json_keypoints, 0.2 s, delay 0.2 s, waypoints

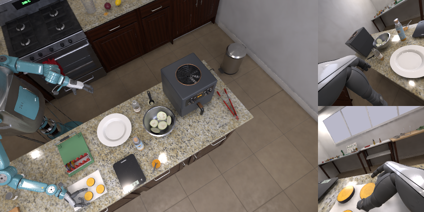R 504 -660 38, 85 19 -49, 22 -98 0, 52, tips 15 1 125, 15 93 125, 7 43 74. L 562 -15 299, 0 0 -100, -100 0 0, 96, tips 15 12 123, 21 -106 124, 4 -106 125. Base. Camera 1086 -737 1418, -2 43 -90, 99 -12 -8
{"right": {"points": [401.5, -682.3, 96.6, 496.1, -624.6, 38.2, 511.6, -694.9, 38.2], "thumb": [15.2, 1.1, 124.6], "index": [14.7, 92.6, 125.1], "middle": [6.7, 43.3, 73.8]}, "left": {"points": [561.5, -14.8, 418.8, 503.5, -14.9, 298.8, 619.5, -14.7, 298.8], "thumb": [15.2, 12.0, 123.1], "index": [21.2, -105.7, 124.2], "middle": [4.1, -106.2, 125.3]}, "base": [0.0, 0.0, 0.000]}

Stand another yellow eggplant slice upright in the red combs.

{"right": {"points": [401.3, -678.5, 83.5, 497.3, -629.3, 24.4, 509.1, -682.4, 24.4], "thumb": [15.1, 12.6, 124.6], "index": [14.7, 81.6, 125.2], "middle": [6.7, 43.4, 73.2]}, "left": {"points": [561.5, -15.3, 418.7, 503.5, -15.4, 298.7, 619.5, -15.3, 298.7]}, "base": [0.1, 0.0, 0.000]}
